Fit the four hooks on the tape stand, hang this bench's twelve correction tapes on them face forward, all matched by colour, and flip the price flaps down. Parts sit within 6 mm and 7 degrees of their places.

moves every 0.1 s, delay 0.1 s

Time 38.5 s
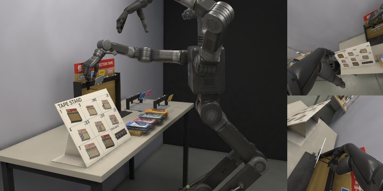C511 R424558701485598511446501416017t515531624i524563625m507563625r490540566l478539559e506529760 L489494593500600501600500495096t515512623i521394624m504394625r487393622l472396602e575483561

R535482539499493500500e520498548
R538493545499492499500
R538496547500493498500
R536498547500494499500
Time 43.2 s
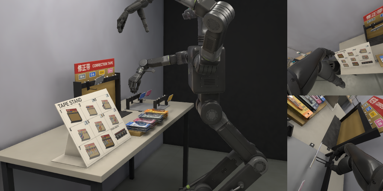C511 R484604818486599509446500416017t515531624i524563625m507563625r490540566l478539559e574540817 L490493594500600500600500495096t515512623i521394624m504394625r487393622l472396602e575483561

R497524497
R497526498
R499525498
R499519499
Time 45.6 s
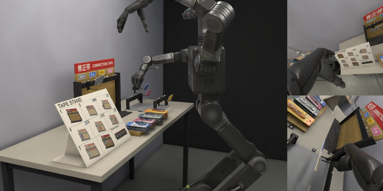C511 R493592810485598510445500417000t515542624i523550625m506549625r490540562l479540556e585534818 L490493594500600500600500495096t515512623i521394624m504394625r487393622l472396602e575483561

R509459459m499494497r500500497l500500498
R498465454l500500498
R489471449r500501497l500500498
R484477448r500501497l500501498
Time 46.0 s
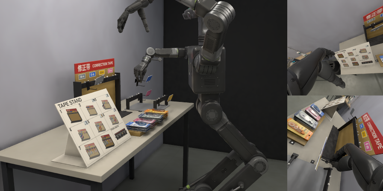C511 R494577792486598510445500417000t515542624i523549625m505548625r490540559l479540553e587532818 L490493594500600500600500495096t515512623i521394624m504394625r487393622l472396602e575483561

R480480447500501500500l500501498
R479481447r500501498
R478480446499501500500l500501499e457510496
R479481447r500501499
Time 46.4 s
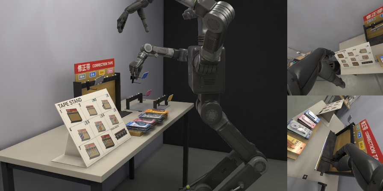C511 R486570770486599510444500417000t515542624i523549625m505548625r490542557l478541551e572537817 L490493594500600500600500495096t515512623i521394624m504394625r487393622l472396602e575483561

R479480448r500501499
R479481447r500502499
R479481447500501500500
R479482447
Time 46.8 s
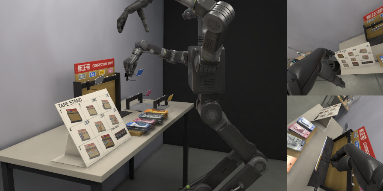C511 R477562749486599510443500418000t515542624i523549625m505548625r490543556l478542551e552539811 L490493594500600500600500495096t515512623i521394624m504394625r487393622l472396602e575483561

R477483449e449494473
R472484451e451491469
R464488459
R456494466
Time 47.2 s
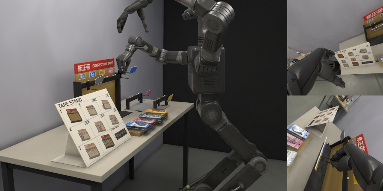C511 R465556729487599510443500418000t515542624i523549625m505548625r490543556l478542551e532536799 L490493593500600500600500495096t515512623i521394624m504394625r487393622l472396602e575482561

R448503478
R445507489500501501500
R451509497
R459508500
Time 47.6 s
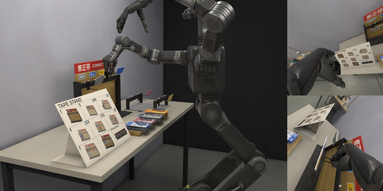C511 R444558722487599510442501418000t515542624i523549625m505548625r490543556l478542551e518537785 L489494593500600500600500495096t515512623i521394624m504394625r487393622l472396602e575482561

R471505501
R483503502
R492501502
R496501502
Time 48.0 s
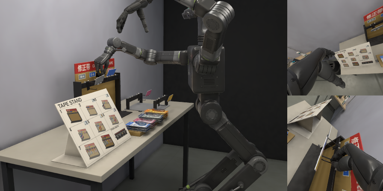C511 R436560722487599510442501418000t515542624i523549625m505548625r490543556l478542551e514537780 L489494593500600500600500495096t515512623i521394624m504394625r487393622l472396602e575482561

hold
hold
hold
hold
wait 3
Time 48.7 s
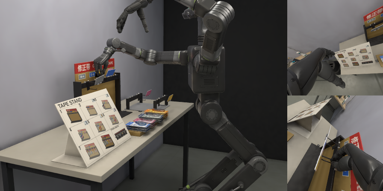C511 R435560722486599510442500418000t515542624i523549625m505548625r490543556l478542551e514537779 L489494593500600501600500495096t515512623i521394624m504394625r487393622l472396602e575482561

hold
hold
R502498502
hold
R502498502
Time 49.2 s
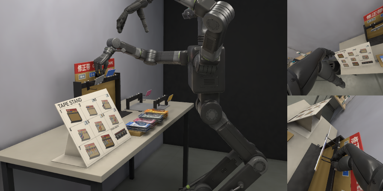C511 R435560723486599510442500418000t515542624i523549625m505548625r490543556l478542551e514537780 L489494593500600501600500495096t515512623i521394624m504394625r487393622l472396602e575482561

hold
R501499501
hold
R501499501499500499500
R501498501499500497500
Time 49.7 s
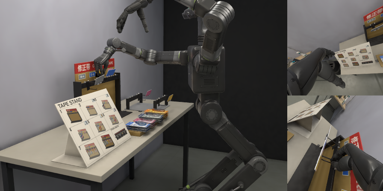C511 R435560723486599510442500418000t515542624i523549625m505548625r490543556l478542551e514537780 L489494593500600501600500495096t515512623i521394624m504394625r487393622l472396602e575482561

R500498501498500495500
R499497501497500493500
R500497502497501494500
R500497501498501495500
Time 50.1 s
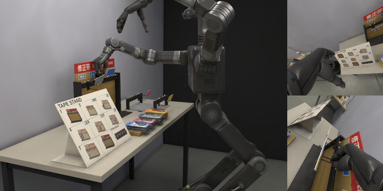C511 R435560723494600507442502418000t515542624i523549625m505548625r490543556l478542551e513536777 L489494593500600500600500495096t515512623i521394624m504394625r487393622l472396602e575482561

R501498501
hold
hold
hold
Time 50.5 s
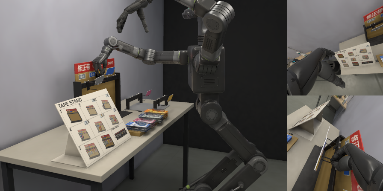C511 R435559723497600506442503419000t515542624i523549625m505548625r490543556l478542551e512536776 L489494593500600501600500495096t515512623i521394624m504394625r487393622l472396602e575482561

hold
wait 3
R498503502
R495507503
R495511502500500501500e499502500
